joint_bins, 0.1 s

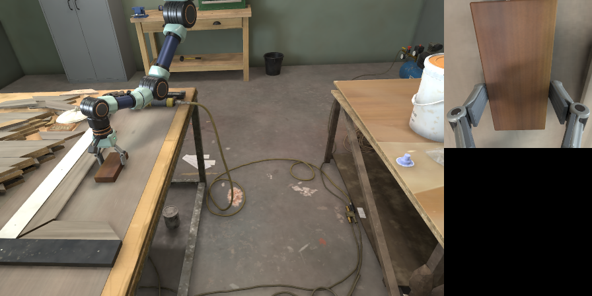R joints 24 39 66 1 -105 -25, 509 -228 126, 1 1 -100, 2 -100 -1, 78. Torso joints 211. Base. Camera 1371 302 779, -82 -9 -56, -7 100 -6

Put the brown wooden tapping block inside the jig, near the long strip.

128 128 128 128 128 128 238 128 128 128 128
